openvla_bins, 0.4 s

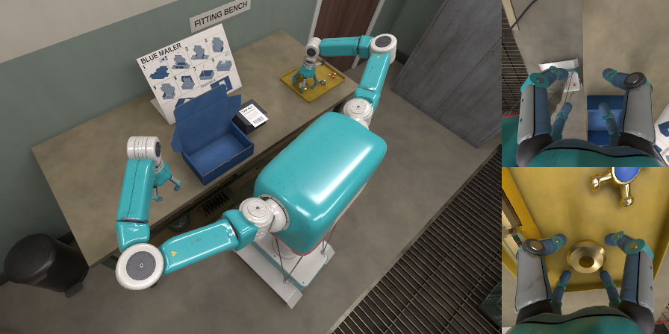R 271 -423 1396, -4 52 86, -27 82 -51, 74, tips 0 -44 123, 44 0 122, 0 43 123, -43 0 123. L -287 65 887, -5 52 85, -99 -12 2, 68, tips 0 41 123, 40 0 123, 0 -40 123, -40 0 123. Base. Camera 1820, 3 -52 -85

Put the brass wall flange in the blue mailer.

128 128 128 128 128 128 76 128 143 128 118 128 128 128 114 128 142 128 128 128 128 128 128 128 128 139 128 128 128 128 128 128 128 128 128 128 128 128 128 128 128
